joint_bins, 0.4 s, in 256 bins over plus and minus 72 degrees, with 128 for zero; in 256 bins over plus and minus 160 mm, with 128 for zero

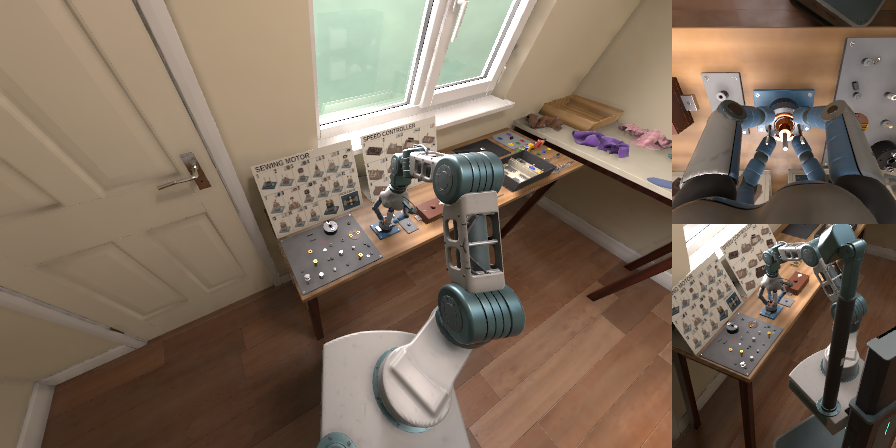R joints 48 -56 41 86 -2 53 -62, 618 -58 812, 0 2 -100, 32 95 2, 40, tips 0 -29 157, 29 0 157, 0 29 158, -30 0 157. Torso joints 529. Base. Head -1 50. Camera 17 162 1497, 64 -1 -77, -1 -100 0

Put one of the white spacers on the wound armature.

128 128 124 128 128 132 128 57 128 128 128 128 128 128 128 128 128 129 128 128 128 128 128 128 128 128
